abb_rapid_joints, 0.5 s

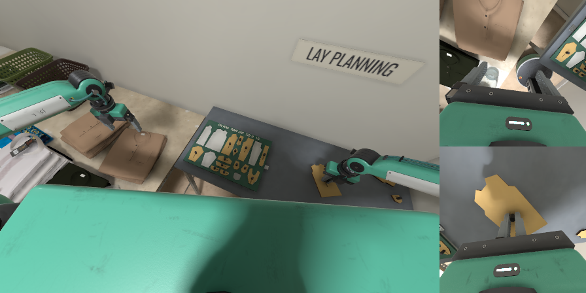R joints 74 83 -115 114 68 -54 61, 379 -482 73, 1 0 -100, -40 -92 0, 11. L joints 68 77 -77 113 -97 85 -144, 485 437 250, 0 0 -100, 0 -100 0, 110. Torso joints 821. Base. Camera 121 4 747, 52 4 -86, 7 -100 0
T_ROB_R: MoveAbsJ [74.0,83.4,-115.0,113.6,68.2,-53.7,61.3], vmax, fine, tool0;
T_ROB_R: g_MoveTo 10.9;
T_ROB_L: MoveAbsJ [68.5,77.2,-76.8,113.0,-97.4,84.6,-144.4], vmax, fine, tool0;
T_ROB_L: g_MoveTo 110.0;
Set_torso [821.2];
Set_base [0.0,0.0,0.0];

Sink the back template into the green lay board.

T_ROB_R: MoveAbsJ [73.7,68.1,-112.1,115.6,65.1,-59.6,85.2], vmax, fine, tool0;
T_ROB_R: g_MoveTo 0.5;
T_ROB_L: MoveAbsJ [68.5,77.3,-76.8,113.1,-97.4,84.6,-144.3], vmax, fine, tool0;
Set_base [0.0,0.1,0.0];
